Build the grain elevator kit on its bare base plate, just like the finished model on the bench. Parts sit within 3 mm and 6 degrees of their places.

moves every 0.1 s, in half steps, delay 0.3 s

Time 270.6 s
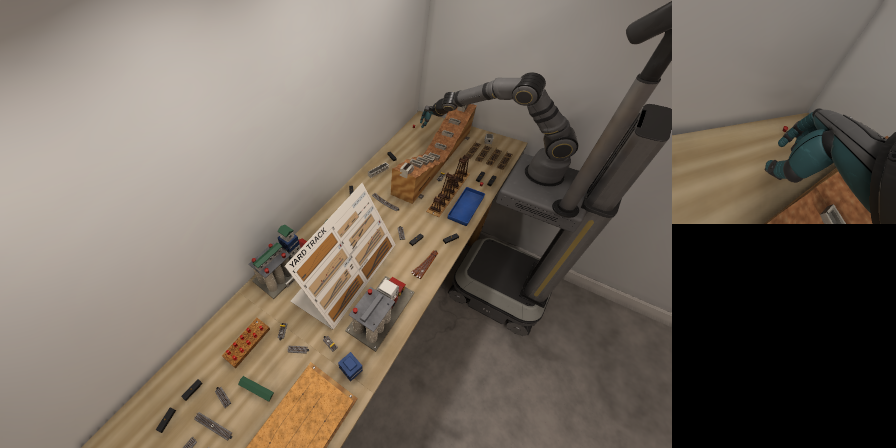C549 R584741617461592501504500600014t513521604i513558605m505536562e654667542

R501538639502526510500
R501544598503520507500
R500546556
R496534518
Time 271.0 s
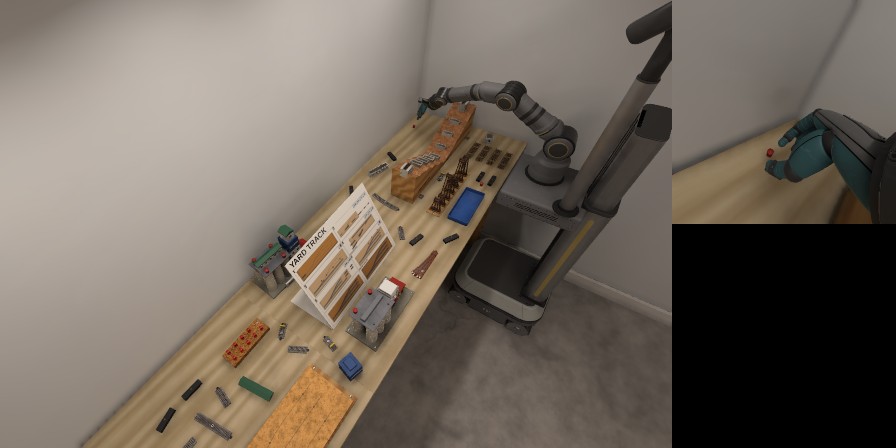C549 R584747644456590509520501598014t513521604i513558605m505536562e650685558

hold
hold
hold
hold
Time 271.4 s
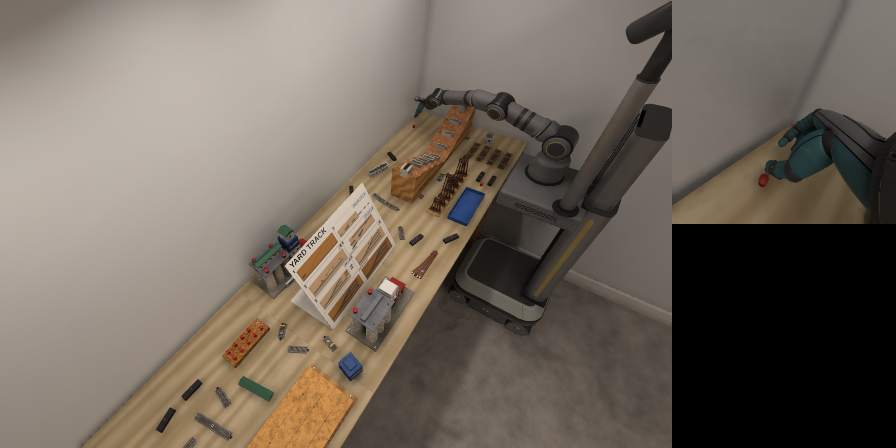C549 R584754654455588512527500596014t513521604i513558605m505536562e649696563

hold
hold
hold
R501500497
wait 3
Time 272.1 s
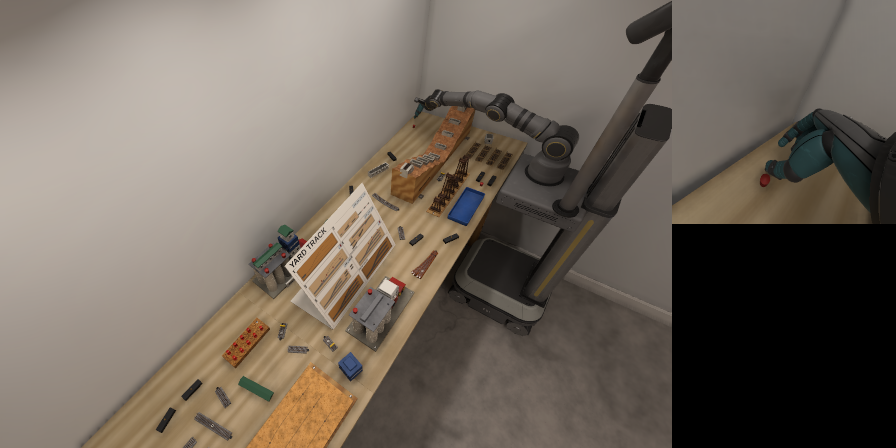C549 R584754654455588513527500596014t513521604i513558605m505536562e649695563

R499512496
R499528492
R497552486
R496566484
R497568486
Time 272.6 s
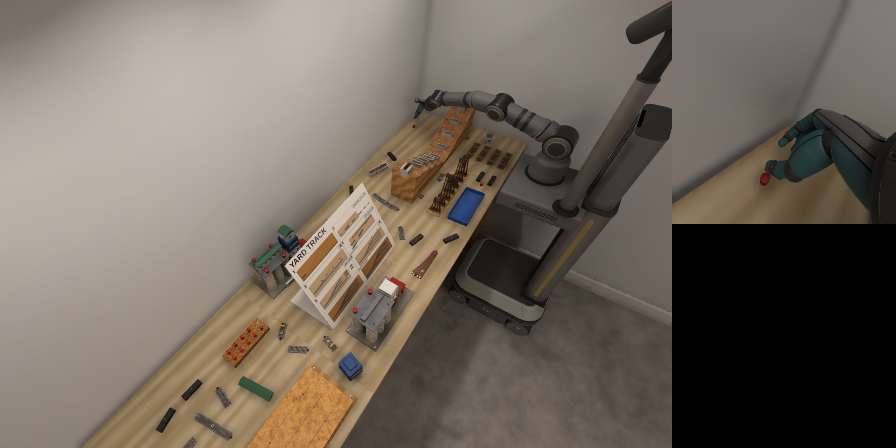C549 R584755653455588513527500596014t513521604i513558605m505536562e648696563

R500552494t500502500i500498500
R499530498t500505500i500496500
R500514500i500496500
Rt500504500i500496500
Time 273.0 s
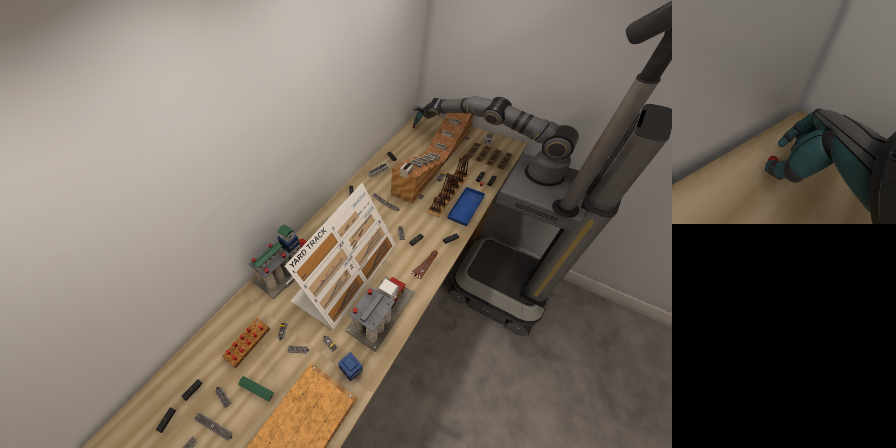C549 R583766651455588513527500596014t513521604i513558605m505536562e646700562

Rt500503500i500496500
Rt500504500i500496500
Ri500495500
Rt499504500i500495500
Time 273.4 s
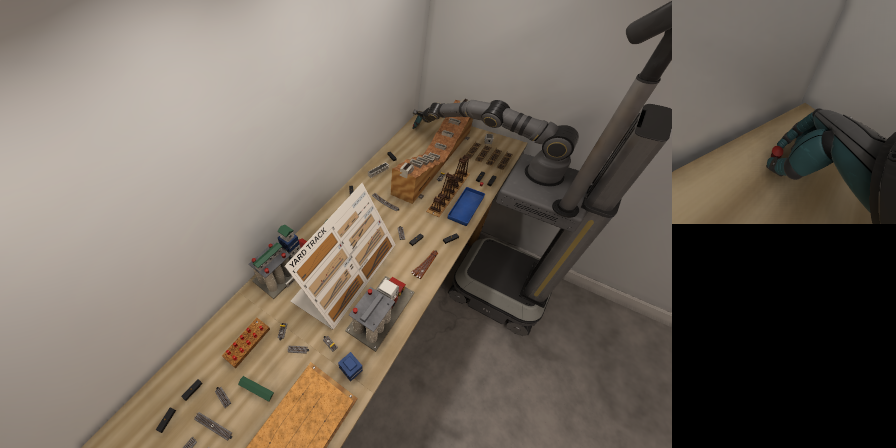C549 R583769651455588513527500596007t513526604i513554605m505536562e646702562

Rt499501499i500498499
Rt500504499i501497499m500500498
R502496499
R502480499t500506499i501495499m500500497
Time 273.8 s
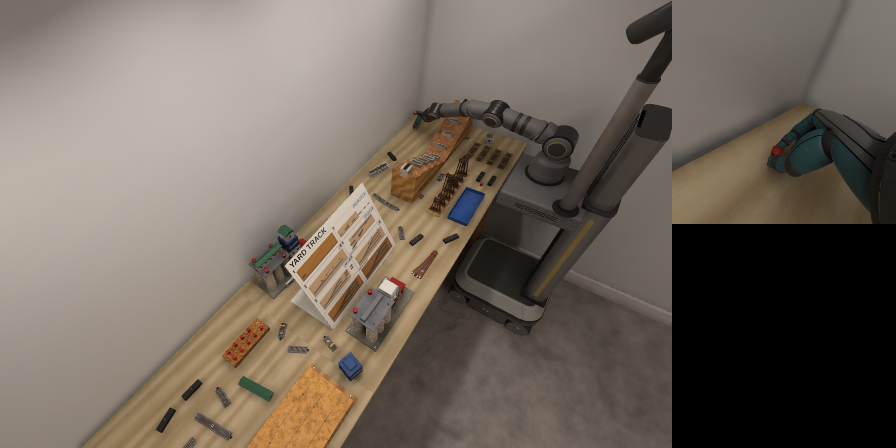C549 R583769651455588513527500596003t513527605i513551606m505536562e646702562

R500458494500498500500m500500497
R495432463500486500500
R493418426500472500500
R490412393500460500500
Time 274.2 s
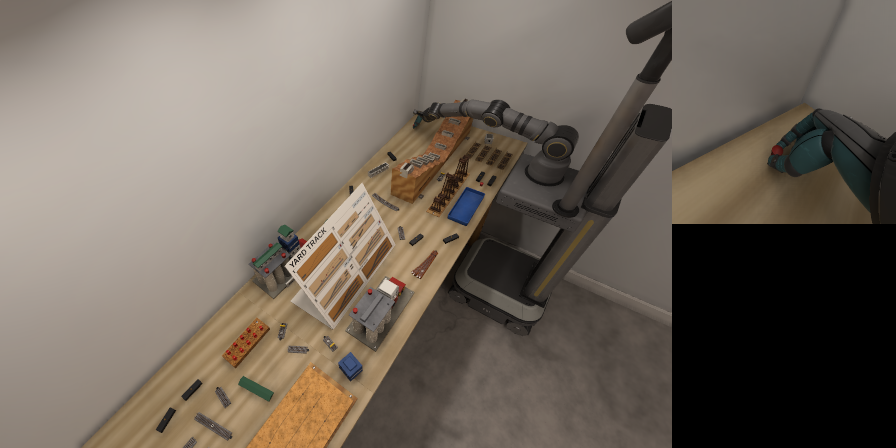C549 R583767650455588513527500596002t513528604i514550606m505536560e646699561

R490414376500454500500
R488418366498450501500
R486422362497448499500
R486426360499448498500
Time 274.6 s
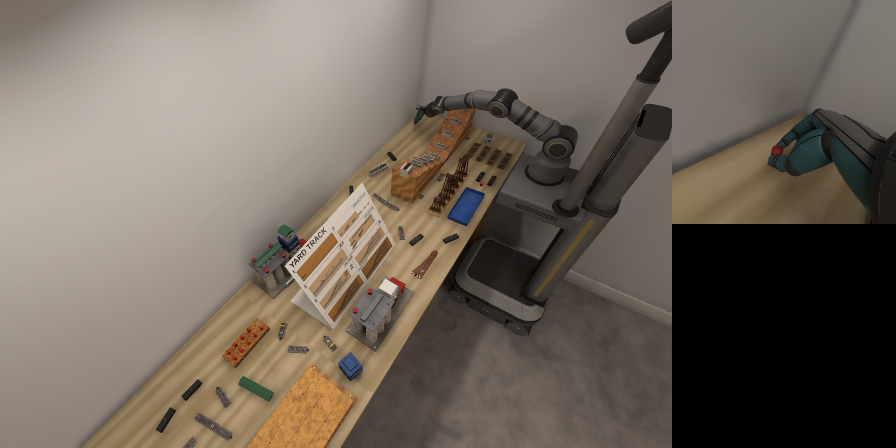C549 R582754638453588506511500599002t513529605i514550606m505537558e650678553

R486430360500450500500
R486436356500450500500
R486440356498450501500
R486444354497452499500
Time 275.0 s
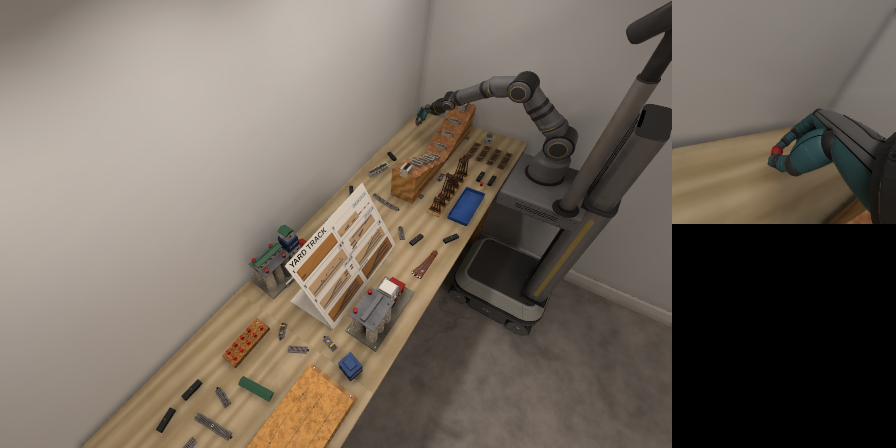C549 R579741613454588491481500598002t513529605i514550606m505537558e662662546

R484446354497452499500
R483448353499452498500
R483448353500452500500
R483448353498452501500
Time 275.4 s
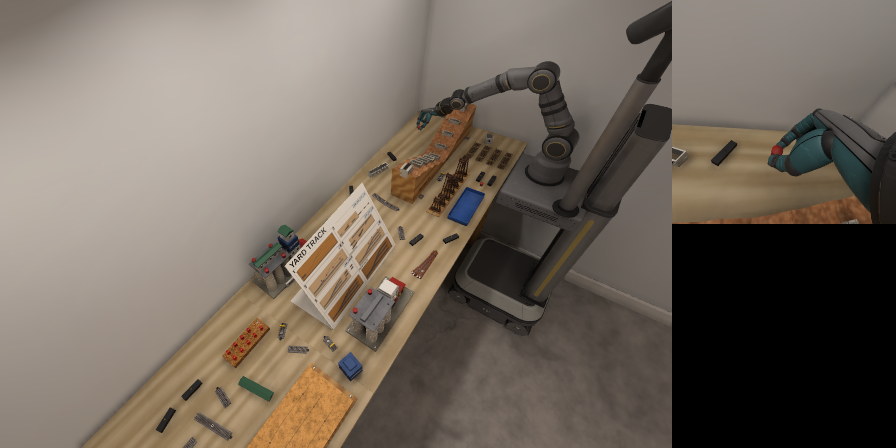C549 R577730588458588479454500589002t513529605i514550606m505537558e673654542

R483448353498452501500e530488489
R483448353498452501500
R483448353498454501500
R482450361498456501500
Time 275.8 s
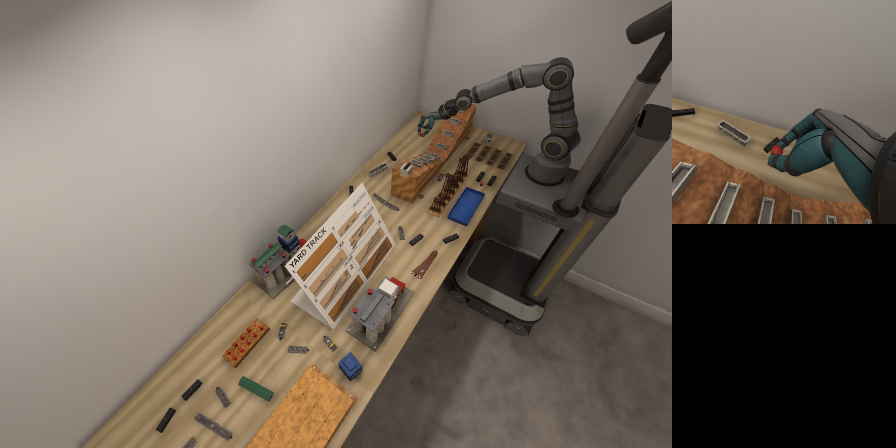C549 R574722561466588468431500572002t513529605i514550606m505537558e680650538

R484456373497460499500
R486462394497466499500
R490470416498472501500
R494480449t501504499m500500499
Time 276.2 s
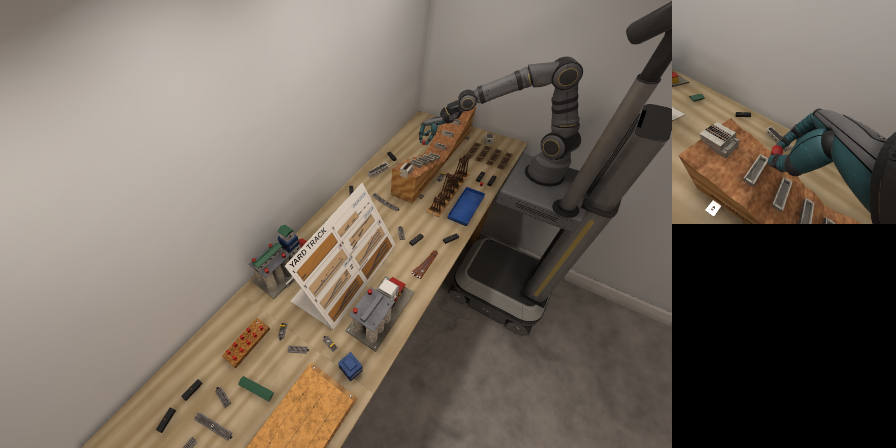C549 R572713536476588460414499551002t513529605i514550606m505537558e681649535

R497490475500492500500
hold
hold
R500500504498500501500
